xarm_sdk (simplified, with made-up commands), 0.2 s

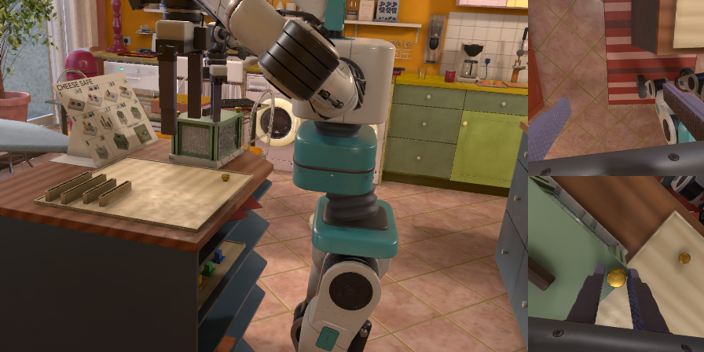R 429 -312 1032, 0 0 -100, -41 91 0, 32. L 310 369 1170, 0 0 -100, 0 -100 0, 128. Base. Camera 38 1182 1356, 14 -94 -32, -98 -16 5
right.set_servo_cartesian([429.0, -312.3, 1031.9, -180.0, -0.1, -155.6])
right.set_gripper_position(210)
left.set_servo_cartesian([310.2, 369.5, 1170.2, 180.0, 0.0, 0.1])
left.set_gripper_position(850)
base.move(0.0, 0.0, 0.0)

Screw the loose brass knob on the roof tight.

right.set_servo_cartesian([428.9, -312.5, 1031.7, -180.0, 0.1, -169.6])
right.set_gripper_position(184)
left.set_servo_cartesian([310.3, 369.5, 1170.3, 180.0, 0.0, 0.1])
